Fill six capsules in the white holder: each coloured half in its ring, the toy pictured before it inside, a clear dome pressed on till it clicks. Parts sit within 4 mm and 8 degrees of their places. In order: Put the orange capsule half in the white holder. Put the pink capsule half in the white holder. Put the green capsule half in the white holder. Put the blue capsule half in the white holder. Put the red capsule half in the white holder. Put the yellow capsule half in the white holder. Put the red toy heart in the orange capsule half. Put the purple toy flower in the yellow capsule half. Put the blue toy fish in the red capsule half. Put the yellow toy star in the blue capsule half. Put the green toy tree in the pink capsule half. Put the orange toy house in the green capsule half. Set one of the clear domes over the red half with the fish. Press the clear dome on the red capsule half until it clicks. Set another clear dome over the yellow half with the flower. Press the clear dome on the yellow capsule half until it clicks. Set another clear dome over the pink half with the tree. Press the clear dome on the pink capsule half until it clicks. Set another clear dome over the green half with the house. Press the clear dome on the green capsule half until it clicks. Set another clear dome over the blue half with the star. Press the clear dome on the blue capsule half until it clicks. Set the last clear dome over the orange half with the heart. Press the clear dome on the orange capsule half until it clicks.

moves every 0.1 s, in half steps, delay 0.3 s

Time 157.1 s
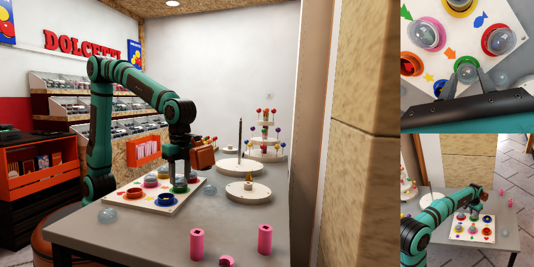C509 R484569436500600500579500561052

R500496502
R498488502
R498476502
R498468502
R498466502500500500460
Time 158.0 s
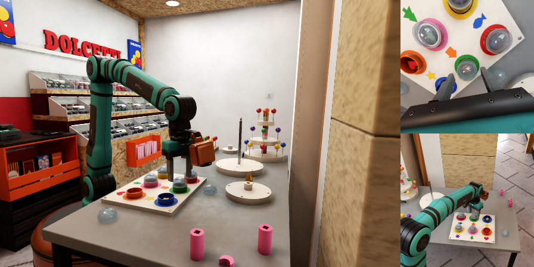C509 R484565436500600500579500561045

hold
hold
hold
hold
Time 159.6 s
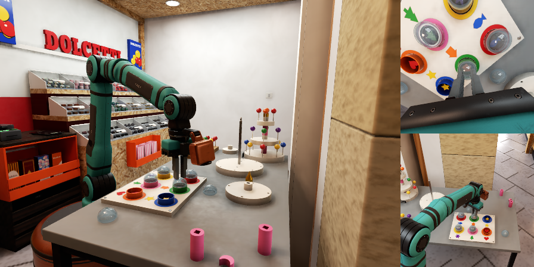C509 R484565436500600500579500561016

R518466503498498498500
R538460504498492498500
R569474509498486498500
R596502509500480500540
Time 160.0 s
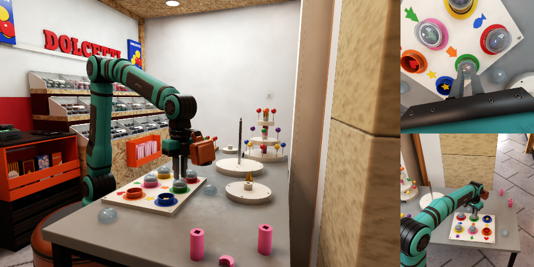C509 R484565436499600501579500561016

R610528512500478500540
R610540512500478500540
R586538510500484500524
R560528508500488498500
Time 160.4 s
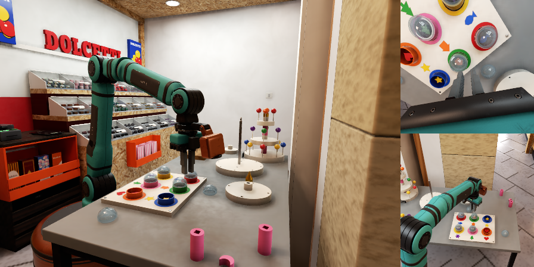C509 R494562437500600500575500566029

R532518505
hold
R504502501
hold
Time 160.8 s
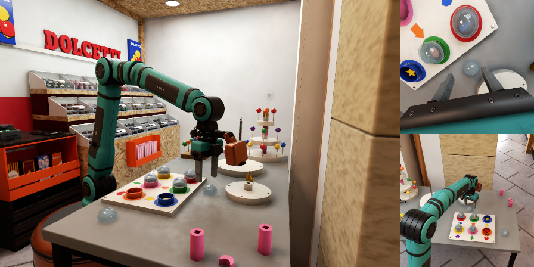C509 R508568438500600500569500573064

hold
hold
R498506500
R498516500
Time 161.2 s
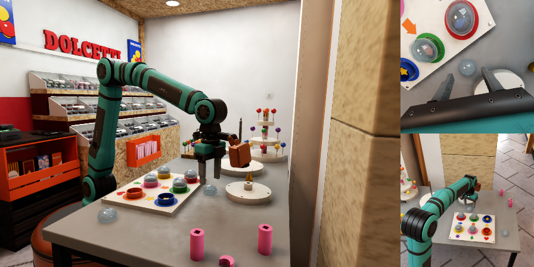C509 R509569438500600500568500573064

R498530500
R500540500
R500540502
R498532502
R498520502
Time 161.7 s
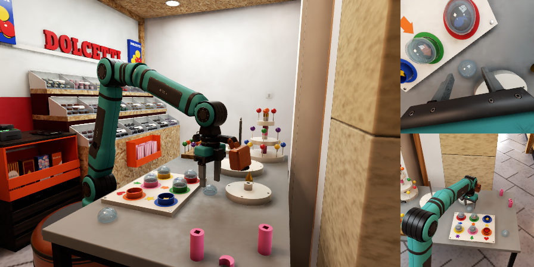C509 R509571438500600500568500573064

R498512502
hold
hold
hold
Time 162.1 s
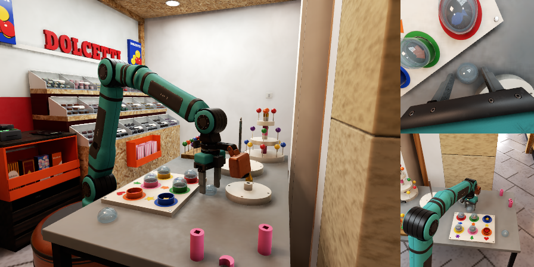C509 R509577438500600500568500573064

R498498500500500500480
hold
hold
hold
